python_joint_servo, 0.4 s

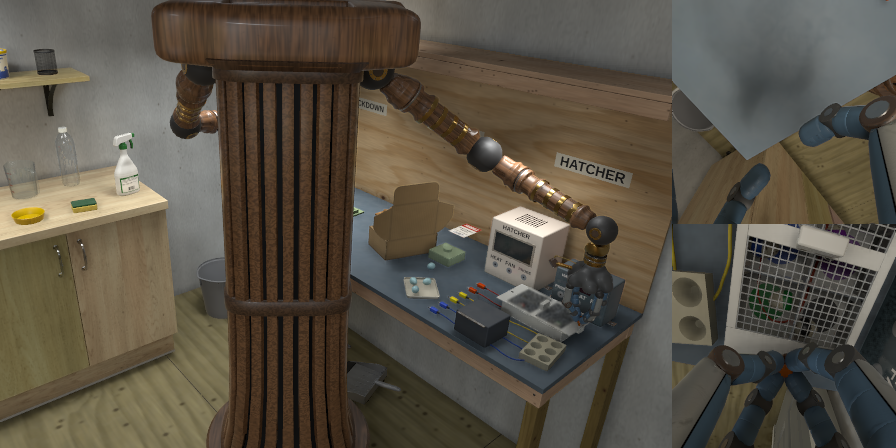R joints 83 54 84 58 -56 -76 -58, -211 -872 917, 0 0 -100, 8 -100 0, 10, tips 0 -14 178, 16 0 178, 0 16 178, -14 0 178. L joints 27 52 -78 78 51 -92 94, 729 89 1019, 0 -1 -100, -67 -74 1, 46, tips 0 32 163, 144 0 159, 0 -33 163, -146 0 157. Torso joints 602. Base. Camera -1605 -21 1858, 91 -7 -42, -6 -100 3
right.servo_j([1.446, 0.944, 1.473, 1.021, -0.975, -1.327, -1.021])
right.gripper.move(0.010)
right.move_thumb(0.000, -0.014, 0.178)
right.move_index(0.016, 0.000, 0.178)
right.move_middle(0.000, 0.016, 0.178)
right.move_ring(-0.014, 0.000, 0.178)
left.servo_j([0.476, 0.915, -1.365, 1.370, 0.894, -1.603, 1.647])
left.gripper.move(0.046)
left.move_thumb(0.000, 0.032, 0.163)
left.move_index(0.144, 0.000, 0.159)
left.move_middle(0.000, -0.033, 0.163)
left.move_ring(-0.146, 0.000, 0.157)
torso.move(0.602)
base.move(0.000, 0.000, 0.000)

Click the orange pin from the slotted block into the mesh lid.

right.servo_j([1.442, 0.942, 1.471, 1.028, -0.972, -1.331, -1.022])
right.gripper.move(0.000)
right.move_thumb(0.000, 0.000, 0.170)
right.move_index(-0.004, -0.001, 0.166)
right.move_middle(0.000, -0.005, 0.165)
right.move_ring(0.006, 0.000, 0.166)
left.servo_j([0.477, 0.915, -1.364, 1.370, 0.894, -1.603, 1.647])
left.move_thumb(0.000, 0.033, 0.163)
left.move_index(0.147, 0.000, 0.156)
left.move_ring(-0.146, 0.000, 0.158)
